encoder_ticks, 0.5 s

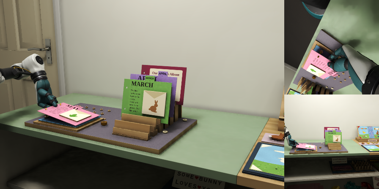R joints 15 0 72 -29 -103 -71, 347 -366 66, -39 -86 -34, 7 34 -94, 0, tips 17 41 124, 25 52 126, 9 52 125, -10 43 56, -20 38 54. Torso joints 432. Base. Camera -801 -975 400, 95 20 -23, 20 -98 -1
2222,2052,2871,1713,874,1235,0,17,41,124,25,52,126,9,52,125,-10,43,56,-20,38,54,432,0,0,2048

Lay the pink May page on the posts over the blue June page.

2221,2049,2867,1711,878,1238,0,19,69,111,20,39,120,5,40,118,-10,42,56,-20,38,54,432,0,0,2048
